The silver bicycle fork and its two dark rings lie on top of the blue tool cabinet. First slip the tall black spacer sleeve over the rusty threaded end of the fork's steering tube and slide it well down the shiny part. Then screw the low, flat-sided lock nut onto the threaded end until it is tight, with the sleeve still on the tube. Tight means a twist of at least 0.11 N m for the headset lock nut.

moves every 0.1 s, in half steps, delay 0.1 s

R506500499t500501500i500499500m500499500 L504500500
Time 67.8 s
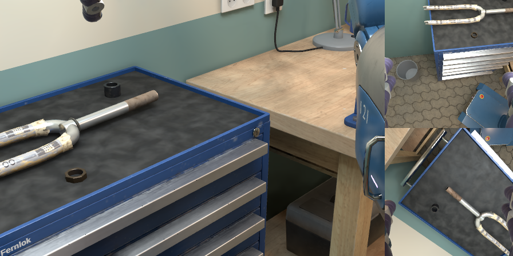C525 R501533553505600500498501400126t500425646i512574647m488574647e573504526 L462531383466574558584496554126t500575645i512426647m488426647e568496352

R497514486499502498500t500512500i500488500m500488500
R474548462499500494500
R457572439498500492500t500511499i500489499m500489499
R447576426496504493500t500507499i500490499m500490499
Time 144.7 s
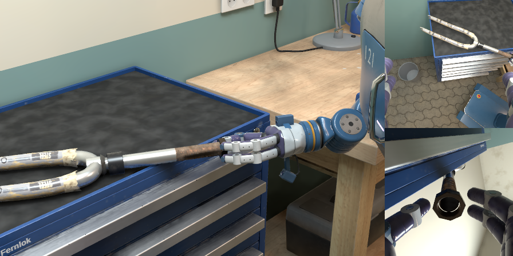C525 R516618490402502479520488403045t500469645i512530646m488530647e639583541 L462511383466574558584496554126t500575645i512426647m488426647e568475353

R506504506608498522500
R505502504611498522500
R506502503609498523500
R507502505609498523500
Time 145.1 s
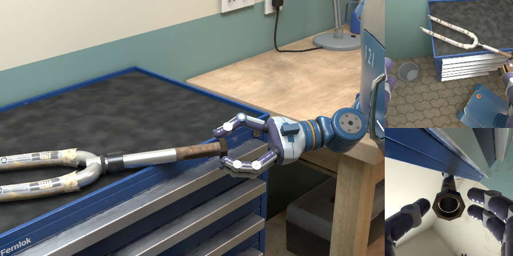C525 R516618490402503479517567427045t500469645i512530646m488530647e639583541 L462511383466574558584496554126t500575645i512426647m488426647e568475353

R507502505609498523500
R507502505609496523500
R507504505609496523500
R507504505608498524500
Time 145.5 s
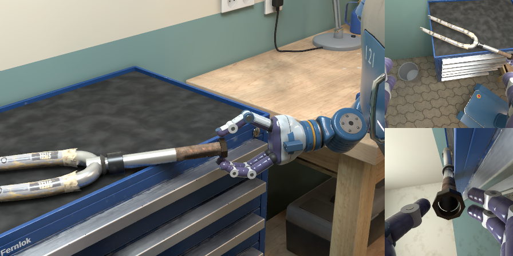C525 R516618490402503479503600502045t500469645i512530646m488530647e638582542 L462511383466574558584496554126t500575645i512426647m488426647e568475353

R505502504609498523500
R506500503609498523500
R506500503609498523500
R507502505609498523500
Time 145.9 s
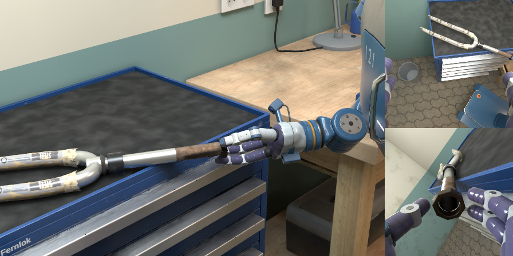C525 R516618490402503479486566574045t500469645i512530646m488530647e639583541 L462511383466574558584496554126t500575645i512426647m488426647e568475353

R507502505609498523500
R507504505611498522500
R505504504586498518500
R506502503547498510500
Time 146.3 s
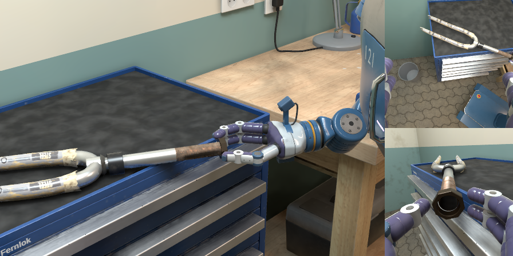C525 R516618490402503479479489597045t500469645i512530646m488530647e639583541 L462511383466574558584496554126t500575645i512426647m488426647e568475353

hold
hold
hold
hold
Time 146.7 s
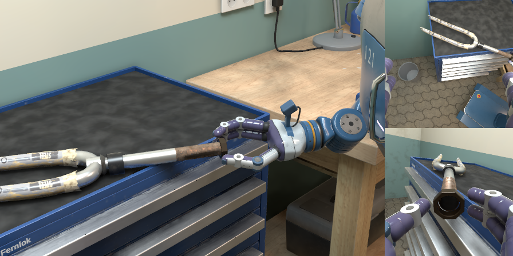C525 R516618490402503479479477595045t500469645i512530646m488530647e639583541 L462511383466574558584496554126t500575645i512426647m488426647e568475353

hold
R505502504
hold
R506502503
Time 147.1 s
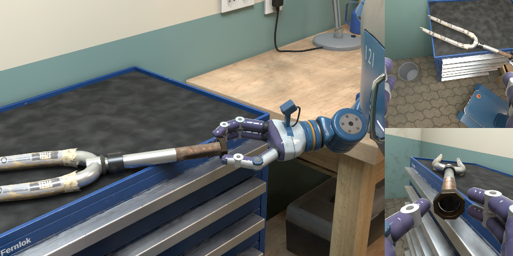C525 R516618490402503479479477595045t500469645i512530646m488530647e639583541 L462511383466574558584496554126t500575645i512426647m488426647e568475353

hold
hold
hold
hold
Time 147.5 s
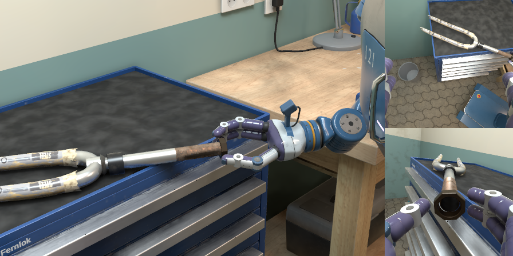C525 R516618490402503479479477595045t500469645i512530646m488530647e639583540 L462511383466574558584496554126t500575645i512426647m488426647e568475353

hold
hold
hold
hold
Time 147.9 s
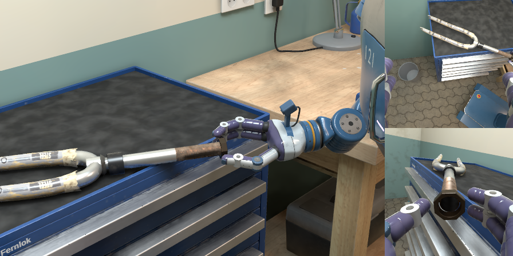C525 R516618490402503479479478595045t500469645i512530646m488530647e639583541 L462511383466574558584496554126t500575645i512426647m488426647e568475353

hold
hold
hold
hold
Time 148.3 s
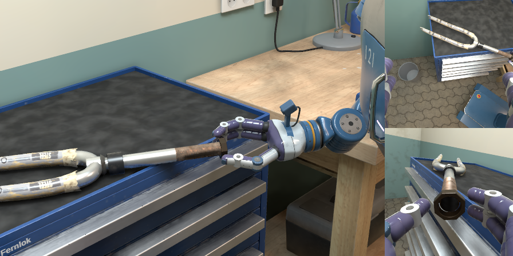C525 R516618490402503479479478595045t500469645i512530646m488530647e639583541 L462511383466574558584496554126t500575645i512426647m488426647e568475353

R508502507
R509502509t500505500i500496500m500495500
hold
Rt500505500i500496500m500495500
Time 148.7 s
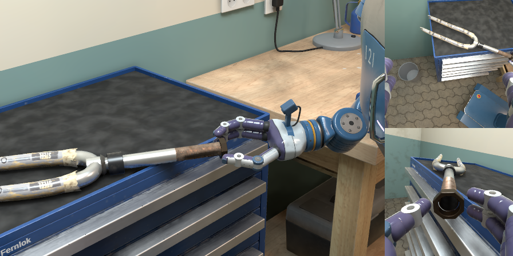C525 R516618490402503479479478595041t500471645i512528646m488528647e638582542 L462511383466574558584496554126t500575645i512426647m488426647e568475353

Rt500505500i500496500m500495500
Rt500499500i500496500m500495500
R507502505t500499500i500496500m500495500
Ri500496500m500501500
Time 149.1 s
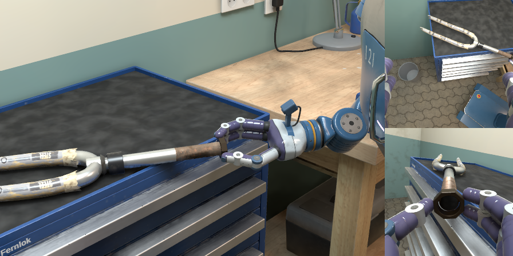C525 R516618490402503479479477595034t500473646i512524646m488524647e638582542 L462511383466574558584496554126t500575645i512426647m488426647e568475353

Rt500501500i500501500m500499500
Rt500508498i500496499m500494498
Rt500514496i500492497m500490497
R506502503495500498500t500510497i500493498m500492498
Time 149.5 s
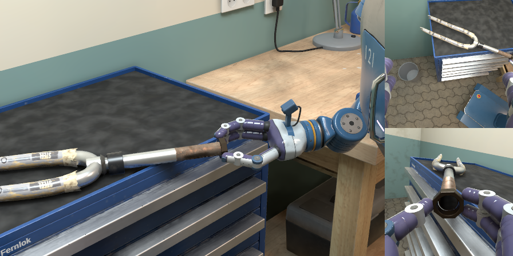C525 R516618490402503479479477595031t500474645i512523646m488522647e638582542 L462511383466574558584496554126t500575645i512426647m488426647e568475353

R507500505456502490500t500511497i500492498m500491498
R507496505414504482500t500512496i500490497m500489497
R507496505396504478500t500515495i500489497m500488496
R507498505393504477500t500517494i500487496m500486495
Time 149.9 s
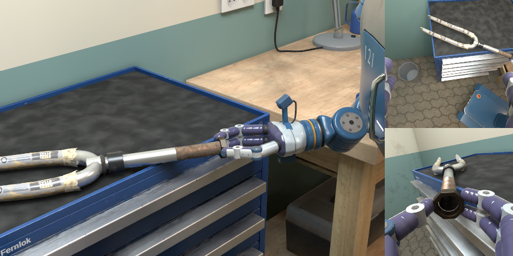C525 R516618490402503479480522596030t500475645i512522646m488522646e638582542 L462511383466574558584496554126t500575645i512426647m488426647e568475353

R507500505391504477500t500519493i500486495m500485494
R506500503392504478500t500519493i500485495m500484494
R507500505389504478500
R507500505391502477500
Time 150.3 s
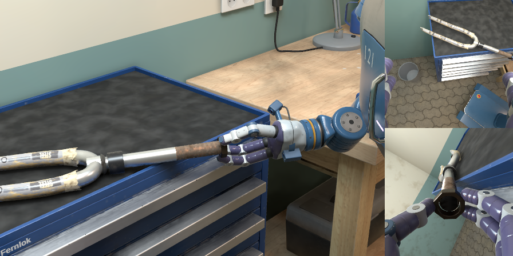C525 R516618490402502480492588547029t500476645i512522646m488522646e638582542 L462511383466574558584496554126t500575645i512426647m488426647e568475353

R506502503391502477500
R507502505391504477500
R507500505391504477500
R506500503391504477500
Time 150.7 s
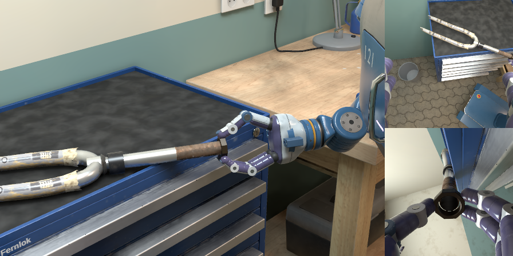C525 R516618490402503479510594467028t500477645i512522646m488522646e638581543 L462511383466574558584496554126t500575645i512426647m488426647e568475353

R506500503391504477500
R506500503392504478500
R505502504393502477500
R506502506391502477500
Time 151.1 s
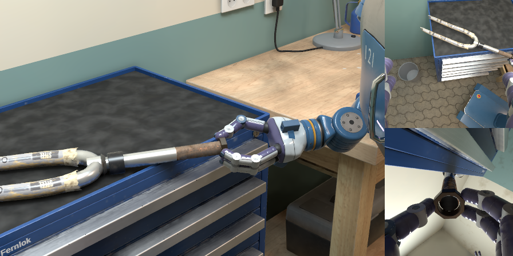C525 R516618490402502479520536409028t500476645i512522646m488522646e638582542 L462511383466574558584496554126t500575645i512426647m488426647e568475353

R507500505390504475500
R506500503391504477500
R506500503391504477500
R507502505391504477500
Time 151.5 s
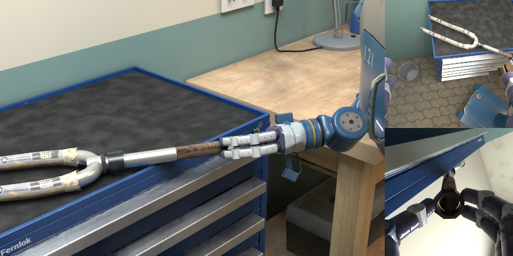C525 R516618490402503479517454413028t500476645i512522646m488521646e638581543 L462511383466574558584496554126t500575645i512426647m488426647e568475353

R506502503391504477500
R505502504393504477500
R506500506392502478500
R506500506389502478500
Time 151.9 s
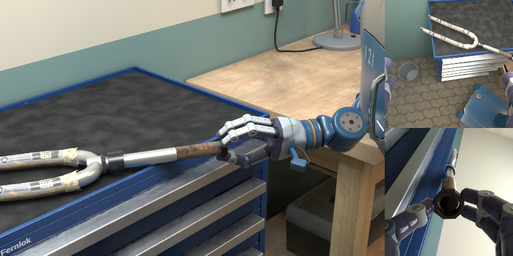C525 R516618490402503479502403476028t500476645i512522646m488521646e638582542 L462511383466574558584496554126t500575645i512426647m488426647e568475353

R506504503391504477500
R506506503400504478500t500515495i500489497m500488497
R506504503435502486500t500505499i500496499m500496499
Rt500499500i500501500m500501500
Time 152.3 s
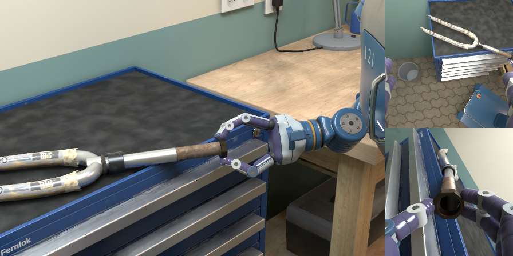C525 R516618490402503479487414550029t500476645i512522646m488522646e639582542 L462511383466574558584496554126t500575645i512426647m488426647e568475353

Rt500497500i500503500m500503500
Rt500495500i500505500m500505500
Rt500494500i500506500m500507500
Rt500496500i500506500
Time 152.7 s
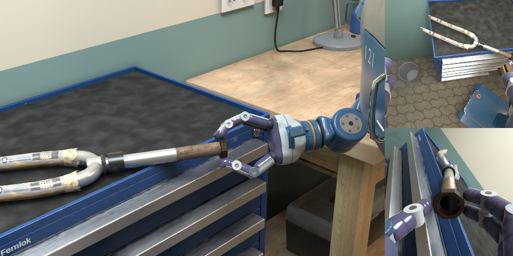C525 R516618490402503479486417553037t500472645i512526646m488526646e639582542 L462511383466574558584496554126t500575645i512426647m488426647e568475353

Ri500503500
R507502505507500501500
R507502505546500509500
R506502503589498519500
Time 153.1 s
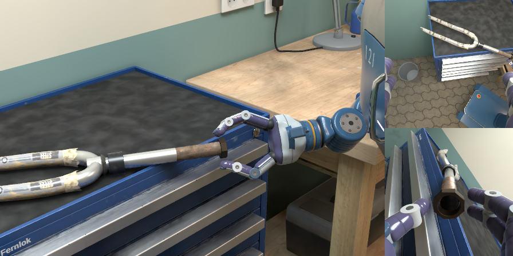C525 R516618490402503479487413548044t500469645i512530646m488530646e638582542 L462511383466574558584496554126t500575645i512426647m488426647e568475353

R506502503608498524500
R507502505610498525500
R507502505611498522500
R505504504608498522500
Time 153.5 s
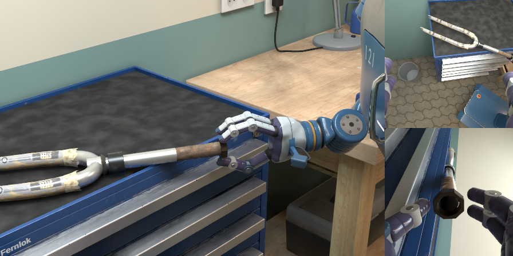C525 R516618490402502479504404471044t500469645i512530646m488530646e639583541 L462511383466574558584496554126t500575645i512426647m488426647e568475353

R505502504609498523500
R507502505612498524500
R507502505611498522500
R506502503608498522500
